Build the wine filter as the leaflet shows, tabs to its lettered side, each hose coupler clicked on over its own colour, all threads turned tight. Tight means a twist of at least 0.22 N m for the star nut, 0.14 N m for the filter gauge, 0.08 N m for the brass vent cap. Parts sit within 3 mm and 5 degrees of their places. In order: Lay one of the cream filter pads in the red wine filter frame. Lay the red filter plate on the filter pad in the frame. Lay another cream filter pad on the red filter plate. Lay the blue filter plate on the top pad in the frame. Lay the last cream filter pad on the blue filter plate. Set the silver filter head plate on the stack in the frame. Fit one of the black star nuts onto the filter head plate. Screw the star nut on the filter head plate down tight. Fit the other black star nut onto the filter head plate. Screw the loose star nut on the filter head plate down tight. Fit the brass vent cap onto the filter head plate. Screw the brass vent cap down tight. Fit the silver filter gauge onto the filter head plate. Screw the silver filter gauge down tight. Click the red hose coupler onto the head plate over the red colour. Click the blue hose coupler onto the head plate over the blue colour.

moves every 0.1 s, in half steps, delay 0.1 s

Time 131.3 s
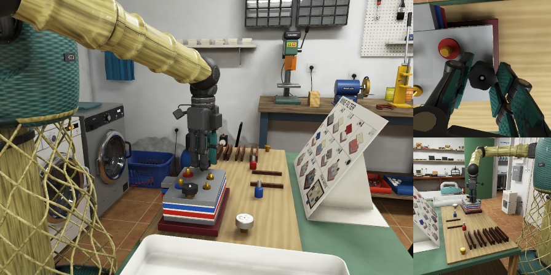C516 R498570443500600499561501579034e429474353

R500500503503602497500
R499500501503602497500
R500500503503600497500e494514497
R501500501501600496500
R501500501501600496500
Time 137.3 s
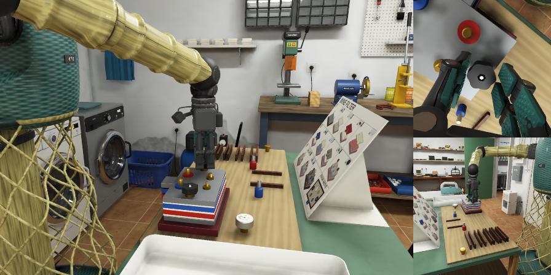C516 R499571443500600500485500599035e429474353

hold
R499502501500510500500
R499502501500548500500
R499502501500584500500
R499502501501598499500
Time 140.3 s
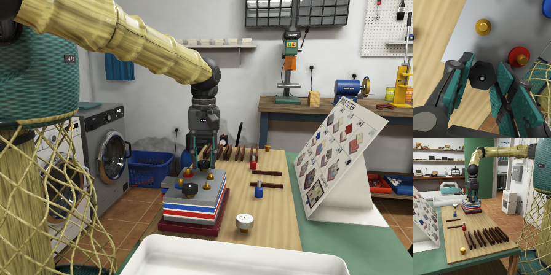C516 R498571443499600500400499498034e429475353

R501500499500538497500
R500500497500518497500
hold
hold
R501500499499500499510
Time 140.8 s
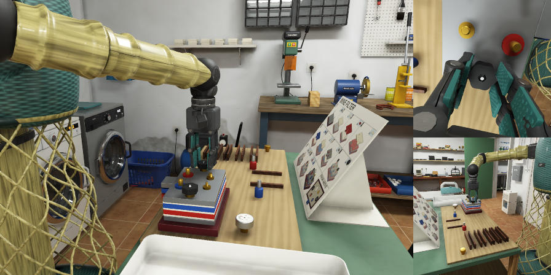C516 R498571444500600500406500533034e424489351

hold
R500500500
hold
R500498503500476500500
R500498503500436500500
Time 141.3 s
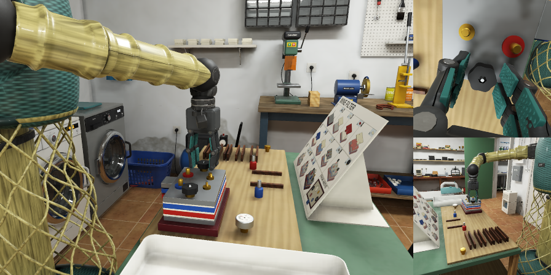C516 R498571443500600500405500532044e424489351

R500500500499410501500e501490499
R499500501499400501500
R499500501499400501500e501494501
R501498501499400501500
R499500501499400501500
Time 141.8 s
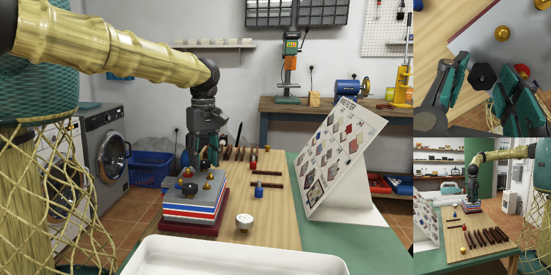C516 R498571443500600500414500449044e425487351

R499500501500400500500e501488499
R500500500500400500500
R500498500499398501500e501490499
R501496501499398501500
R500500503499400501500e504496504
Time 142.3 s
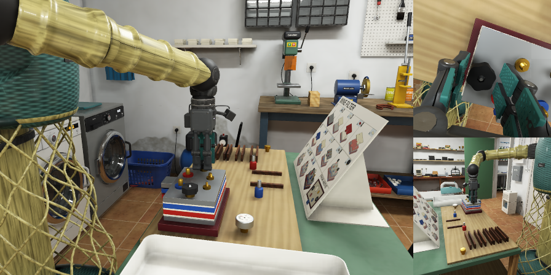C516 R498571443500600500492500400044e426483351

R500500503499400501500
R499500501499400501500
R500500500499400501500e503488500
R500498500500400500500
R499500501499400501500e501496501
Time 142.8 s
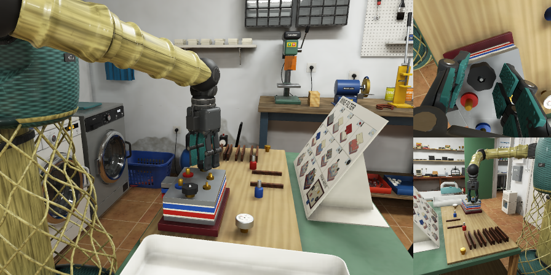C516 R499571443500600500576500435044e427480352

R500498500499400501500
R499500501499400501500
R499500501499400501500e503494503
R501498501499400501500
R500500500499400501500
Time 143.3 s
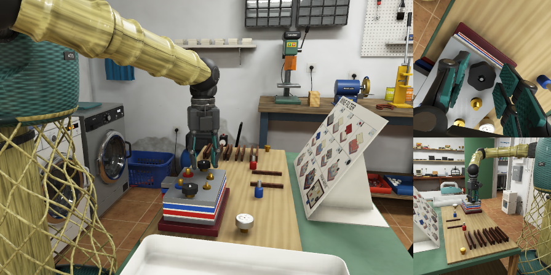C516 R498571444500600500597500524044e427478352

R500500500499400501500e503494500
R499500501499400501500
R499498501499398501500
R501496501499398501500
R500500503499400501500
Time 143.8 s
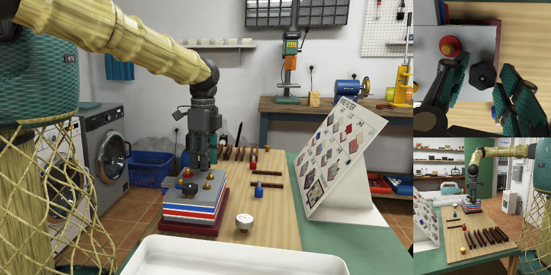C516 R498571443501600500537500593044e428475353

R500500503499404501481
R499500501499438501500
R500498500500478500500
hold
R500498500500504500500
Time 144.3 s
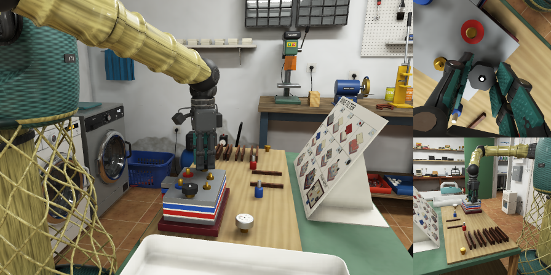C516 R498571443501600500482501598034e429472353

R500500500501538501500
R500500500501580499500
R500500500501600499500
R500500500501602499500
R499500501503602497500
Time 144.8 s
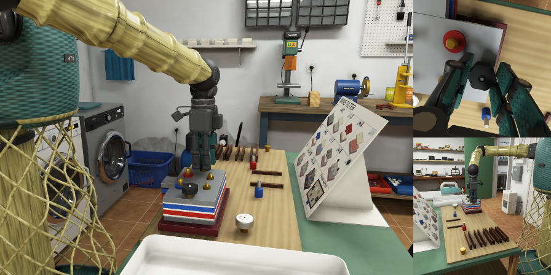C516 R498571443500600499539501592034e429472354

R500500503503602497500
R501500501503602497500
R501500501503604497500
R501498501503604497500
R501498501501602496500
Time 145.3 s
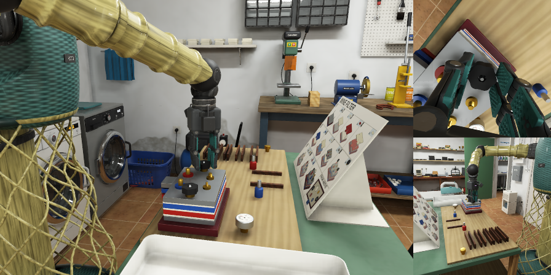C516 R498571443499600499596501529034e430472354

R501498501501602496500
R501498501500602494500
R501498501500604494500
R501500501500604494500
R501500501499602496500
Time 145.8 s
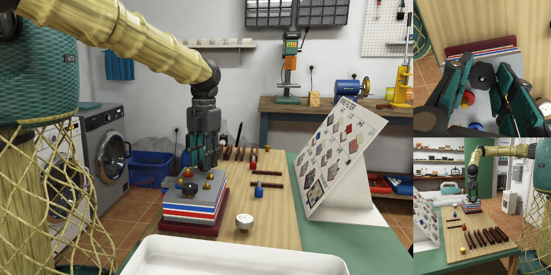C516 R498571443499600500578501438034e429472354

R501500501500602497500
R501500501500604497500
R501500501499604496500
R501498501500602497500
R501498501500602497500
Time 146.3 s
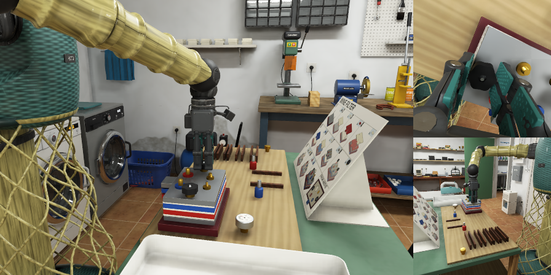C516 R498571443500600500483500401034e429472353

R503498500500602497500
R503498500500600497500
R501498499500586497500
R501498499500566497500
R501498499500538497500
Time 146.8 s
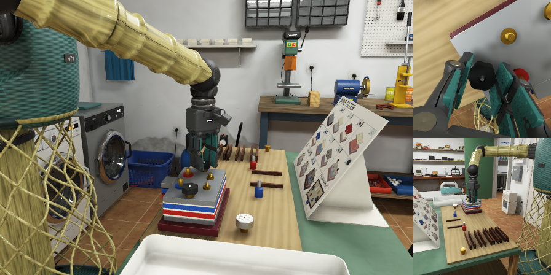C516 R498571443500600500414500449034e429473353

hold
hold
R500498500499504499513
hold
hold
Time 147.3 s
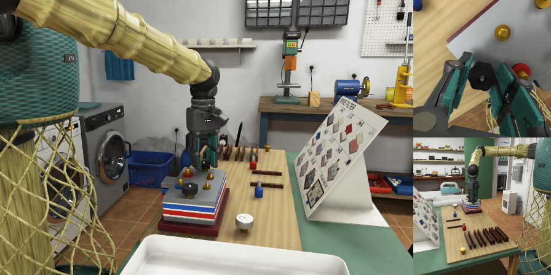C516 R498571443500600500409500458042e429473353

R500500500
R501498501
R501480504
R503462508500496500500
R520458536500482500500
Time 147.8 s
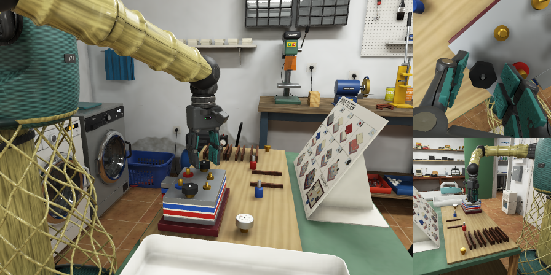C516 R499569443501600499409500459047e429472353

R542470569500468500497
R558484590499460501500e575498570
R564496598499456501500e580506578
R562502599500454500500e576512582
R564504598501454499500
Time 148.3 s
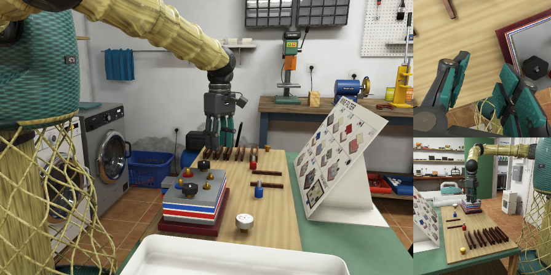C516 R512563464500600499427500431044e443470367

R561516598500454500500
R564512598500454500497
R562516599500454500500
R561516598501454499496
R562518597501454499500
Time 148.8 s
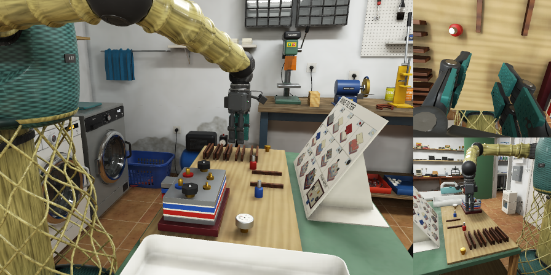C516 R529567491499600500463499407040e462472393

R564520595500454497500e544534604
R562522597500454497500
R562524597500454500500
R562524597501454499500
R561528595501454499500
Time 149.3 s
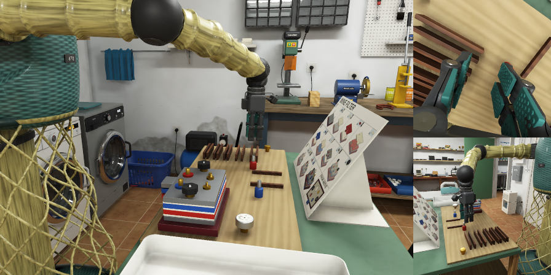C516 R546572517499600500506500400040e473480423

R562530594500454497500
R562532594500454497500
R557536588500458497500
R548538577500462497500
R533536552500472497500
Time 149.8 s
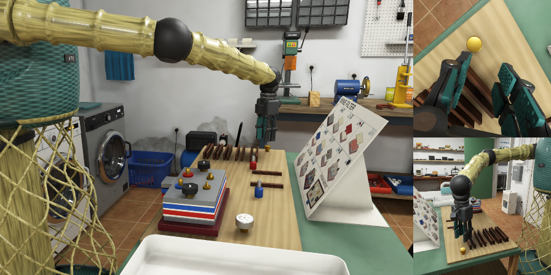C516 R561580542499600500546500411040e476491459

R519534524500486497500
R509522506
hold
hold
hold
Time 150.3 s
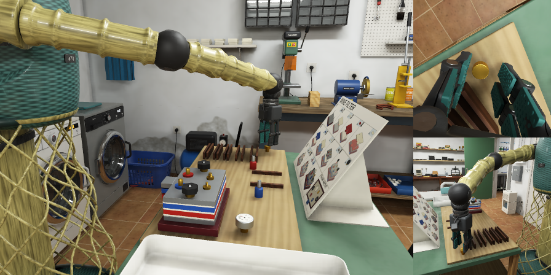C516 R565586547500600500555500416040e474497475

R497510500
R496520501
R496524501
R499520501500498500500
hold
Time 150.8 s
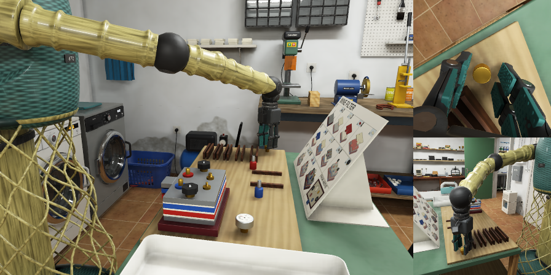C516 R564589548500600500555500416040e473499475

R500504500500500500500
hold
R499500499500500500460
hold
R500498500
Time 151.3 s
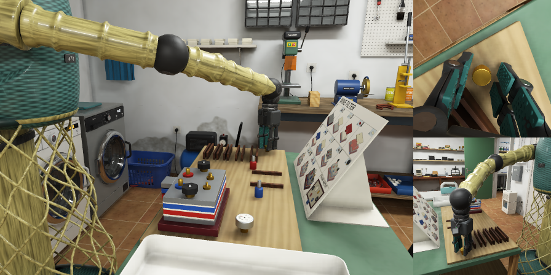C516 R564591547500600500555500416028e473500476

hold
hold
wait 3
R500476500
R497454494500496500500
R487442471500480500500
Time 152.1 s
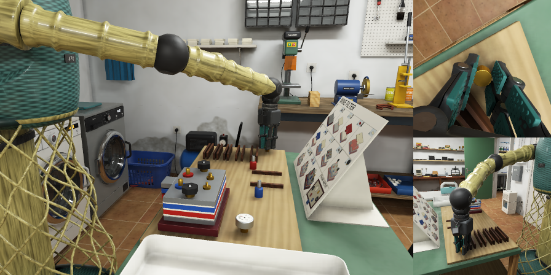C516 R564589548500600500555500417021e473499475

R471444444500462500500
R462452416501448501500
R456462402500438503500
R452468398500434503500
R450472399499434504500e485476374
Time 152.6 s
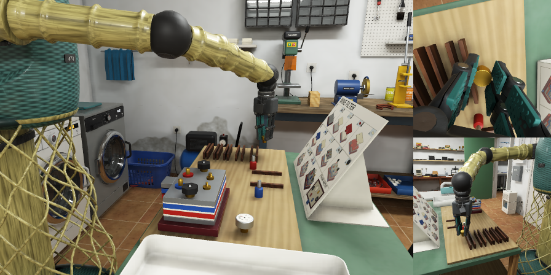C516 R557576531502600500582498442021e477487446

R452474398499434504500e477482377
R450476396499434504500
R449476395500434503500
R450478396500434503500
R450482396497434503500
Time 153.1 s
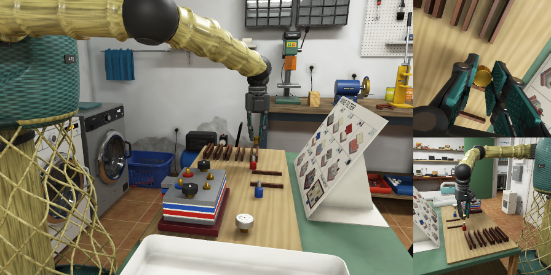C516 R543569504501600500600499501021e470480412

R450480396497434503500
R450482396500434503500
R449484395500434503500e445488402
R450484393499434501500e438490406
R450484393499434501500e436490410
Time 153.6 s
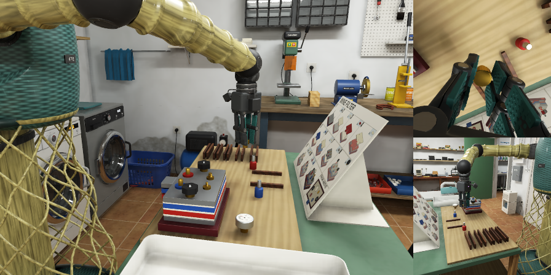C516 R531565478501600500585499553021e457474384

R450486396497434503500
R450488396499434501500
R449492395499434501500
R449492395499434501500e418496423
R449494395497434503500e417498431
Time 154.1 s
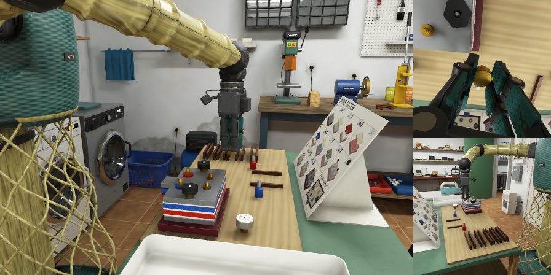C516 R517561447501600500532499595021e438470361

R450498396497434503500e418498435
R453502405500438503500e423500445
R459506416499446501500e429498453
R468516435499460501500
R481508456499472501500
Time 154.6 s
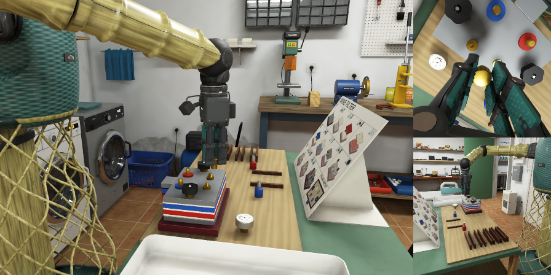C516 R504561420501600500475500597021e416470344

R491504480499486501500
hold
hold
hold
R497508503
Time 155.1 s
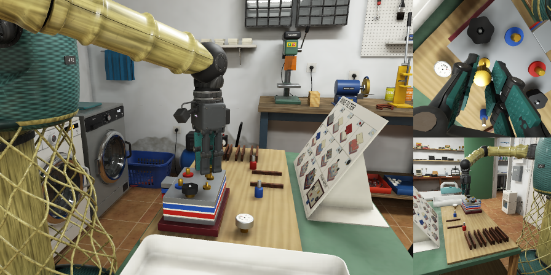C516 R501563414500600500463500593021e411470341

R494516503
R496518504
R499512501
R499510501
R499508501
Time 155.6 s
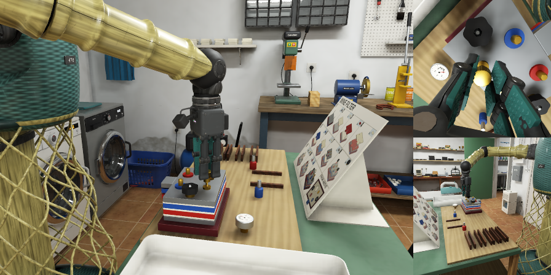C516 R501566414500600500463500593021e412472341

R500506503
hold
hold
R501500501
R503496503
R503500503
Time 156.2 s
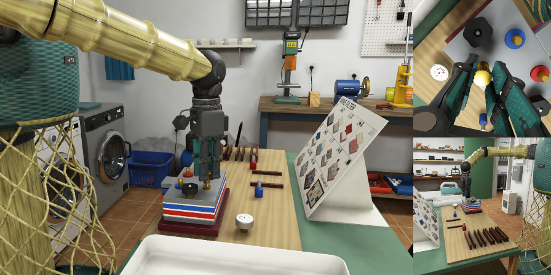C516 R501567414500600500463500593021e412472342

R500506503
hold
R499506501
hold
hold
R496500501
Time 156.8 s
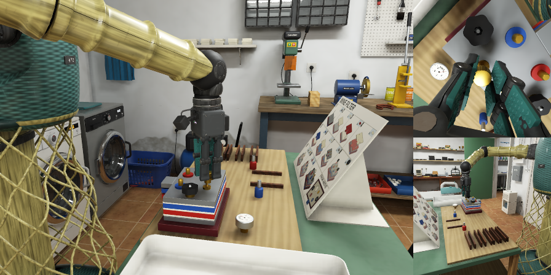C516 R501567415500600500463500593021e412472342

R496496501
R496500501
R499504501
R499506501
hold
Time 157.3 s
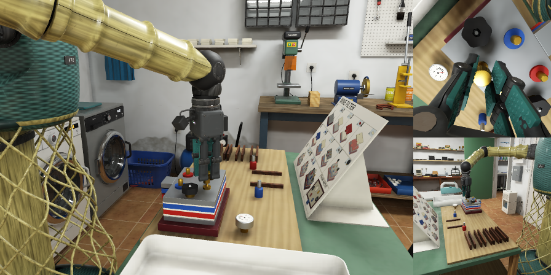C516 R500567415500600500463500593021e412472342

hold
hold
R500502500
R501506501500506500500
R501506501500540500500
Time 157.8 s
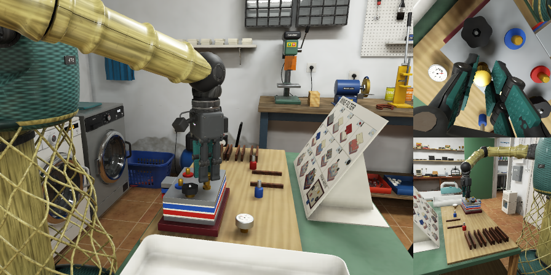C516 R500568415500600500463500593021e412472342

R500502500500578500500e499506499
R499500501499598499500
R499500501499600499500
R499500501500600497500e500510500
R499500501501600499500
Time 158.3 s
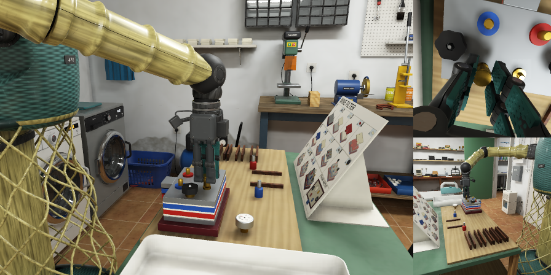C516 R500569415500600500538500592021e412473342

R499500501501600499500
R499500501501600499500
R499500501501600499500e497508497
R499500501501600499500
R499500501500600497500
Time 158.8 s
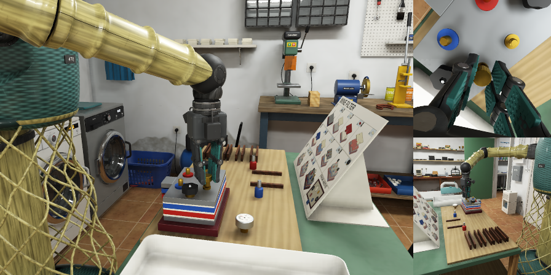C516 R500569415500600500597500523021e412474342

R499500501500600497500
R499500501500602497500e496508496
R499500501500602497500
R499500501500600497500
R499500501500600497500e497504497
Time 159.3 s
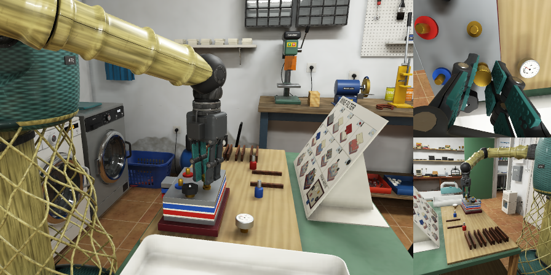C516 R500569415500600500581500442021e412475341

R499500501500600497500
R499500501500600497500
R499500501500600497500
R499500501501600499500
R499500501501600499500
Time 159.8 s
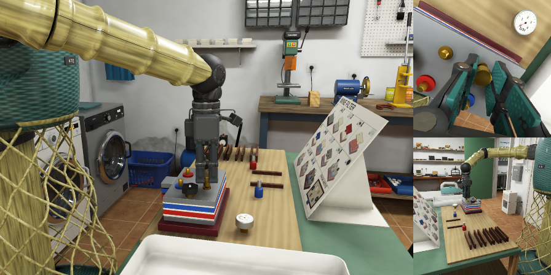C516 R500569415500600500491500400021e411475341

R499500501501600499500
R499500501501600499500
R499500501501600499500
R499500501501600499500
R499500501501600499500
